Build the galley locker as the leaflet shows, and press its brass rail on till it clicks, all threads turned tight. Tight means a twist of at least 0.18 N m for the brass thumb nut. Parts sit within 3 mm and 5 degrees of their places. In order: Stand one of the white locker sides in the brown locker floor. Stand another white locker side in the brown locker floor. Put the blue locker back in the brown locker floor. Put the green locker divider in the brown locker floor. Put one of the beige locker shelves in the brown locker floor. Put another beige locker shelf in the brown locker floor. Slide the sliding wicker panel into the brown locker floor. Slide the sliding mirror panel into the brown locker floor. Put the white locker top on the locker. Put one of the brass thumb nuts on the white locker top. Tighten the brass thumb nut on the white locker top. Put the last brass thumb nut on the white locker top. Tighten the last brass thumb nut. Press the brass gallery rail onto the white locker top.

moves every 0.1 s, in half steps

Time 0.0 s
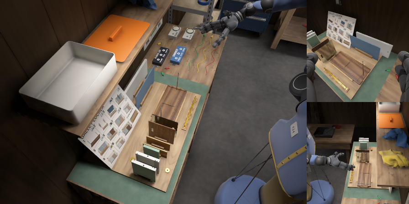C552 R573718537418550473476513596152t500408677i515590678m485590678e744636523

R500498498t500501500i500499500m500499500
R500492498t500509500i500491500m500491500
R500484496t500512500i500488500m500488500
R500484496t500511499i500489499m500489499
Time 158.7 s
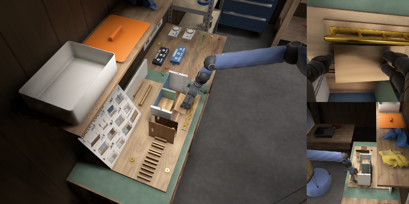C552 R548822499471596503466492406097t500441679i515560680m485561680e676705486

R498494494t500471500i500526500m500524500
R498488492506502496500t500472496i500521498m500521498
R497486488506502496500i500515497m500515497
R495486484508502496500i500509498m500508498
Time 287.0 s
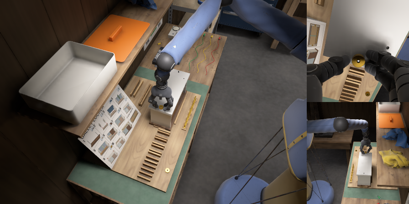C552 R501776453500600500600500496029t500474677i515525678m485525678e575639515

R500496496500396500500
R502496496500394500500e495470480
R504496496500394500500
R502496496500394500500
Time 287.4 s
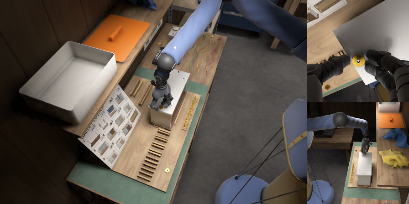C552 R501776453501600500575500566029t500474677i515525678m485525678e574632511

R504498496500394500500e493470476
R504496496500394502500
R504496496500396502500
R504496498500396500500e494470470
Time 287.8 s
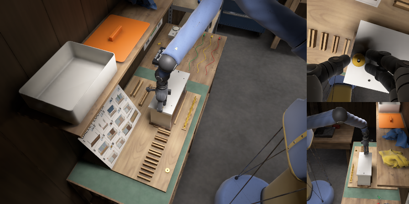C552 R502776453500600500508500600029t500474677i515525678m485525678e573625506

R504496498500398500500
R502496498500432500500
R502498498500474500500
R500498498500496500500
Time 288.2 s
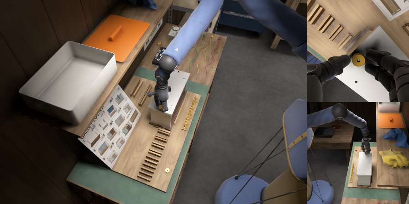C552 R502776453500600500468500595029t500474677i515525678m485525678e573619502

R502496498
R502496498
hold
Rt500505500i500495500m500495500
R500496494502504500500e496516506
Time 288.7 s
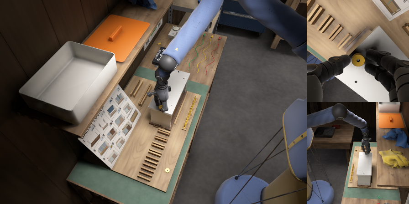C552 R502776453500600500469500595027t500475677i515524678m485524678e573619502

R500496494502510500500t500505500i500495500e497522512
R500498496500514500500t500505500i500495500m500495500
R502498498500534500500t500502500i500495500
R500498498500568500500i500499500m500499500
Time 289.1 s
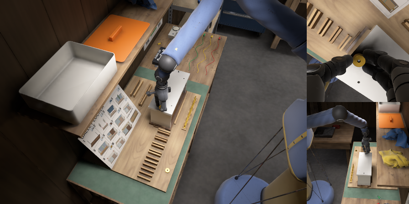C552 R501776453501600500481500598018t500479677i515518678m485520678e573623504

R500498496500594500500t500507497i500497498m500496498e501536524
R500498498500604500500t500514494i500492496m500491496
R500498498500604500500t500519492i500488495m500487495
R500498498500604500500
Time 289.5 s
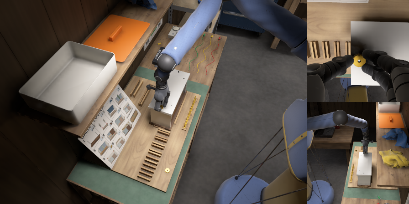C552 R501776453501600500550500587015t500481676i515518677m485519677e574630510

R500496498502604500500t500517493i500488496e501536520
R502496500502604500500
R502498498500604500500
R502496500500606500500e503538520
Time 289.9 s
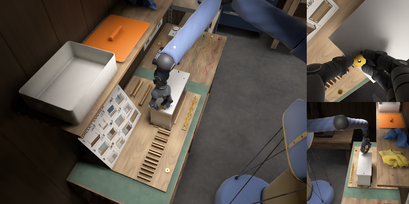C552 R501776453500600500596500529015t500481676i515518678m485518677e575637514

R502496500500606500500
R502496498500606500500e501534514
R504496498500604500500
R504496498500602500500
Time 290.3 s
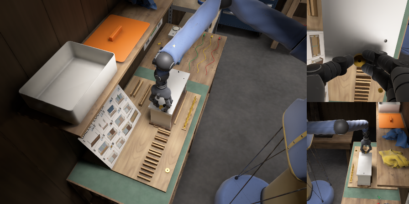C552 R501776454500600500589500455015t500481676i515518678m485518677e576644518

R504498498500600500500e501534512
R504498496500600500500
R504496496500600500500
R504496496500600500500e502528508
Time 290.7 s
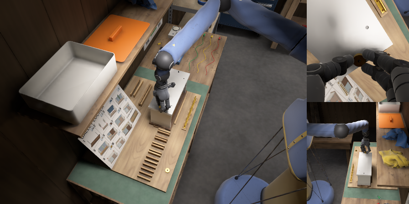C552 R501776454500600500536500407014t500481676i515518678m485518677e577650521

R504496496500600500500
R502496496500600500500
R502498496500600500500e502530508
R502496494500600500500
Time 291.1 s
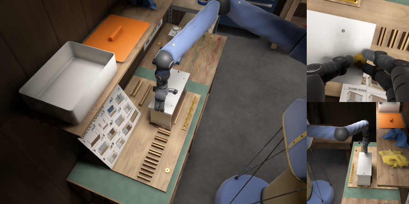C552 R502776454500600500465500406014t500481676i515518678m485518677e577656523

R502496494500600500500
R502498494500600500500e500528504
R500496494500600500500
R500496494500600500500e500522502
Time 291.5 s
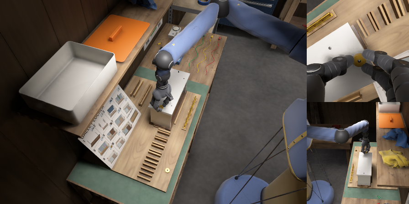C552 R502776454501600500412501453014t500481676i515517678m485518677e577661524

R500496494500598500500
R500496496500570502500
R500496496500532502500
hold
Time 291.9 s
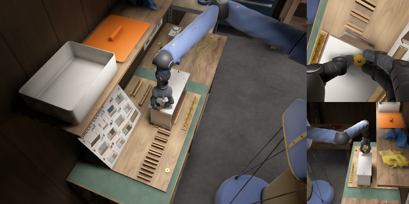C552 R502776453500600500400500501014t500481676i515518678m485518677e578664524

hold
R498496496500496500500t500515494i500489496m500490497e498490498
R498496498500494500500t500507498i500495499m500496499e496480494
R498496498500488500500t500499500i500501500m500501500e496478494
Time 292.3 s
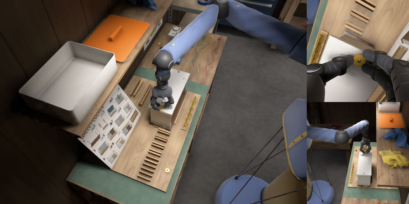C552 R502776453500600500400500499015t500480676i515518678m485518678e577662524

R500496498500478500500t500499500i500502500m500502500e496476492
R500496498500446500500t500498500i500503500m500503500
R500498498500416500500t500497500i500504500m500504500
R500496500500402500500t500497499i500504500e498480496
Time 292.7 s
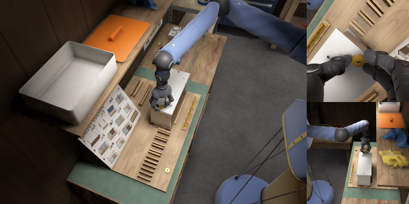C552 R502776453501600500407501464022t500476677i515521678m485521678e577657522

R502496500500400502500
R502496498502400502500i500502500e497472490
R502498498502400500500t500499500m500501500
R500496496500400500500i500501500m500502500
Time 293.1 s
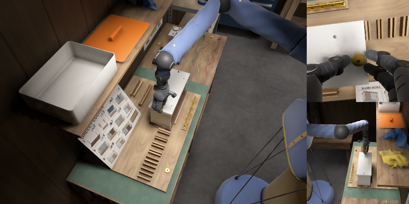C552 R502776454500600501454500411027t500474676i515524678m485523678e576651521

R500496498500398500500i500501500e497476490
R500496498500402500500
R500496498500408500500
R500498496500410500500e496494494
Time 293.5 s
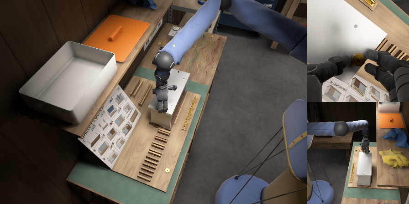C552 R501776454500600500523500403028t500474676i515525678m485525678e576646519

R500496496502406500500
R502498496502402500500
R500496496500400500500
R500496496500400500500e495472484
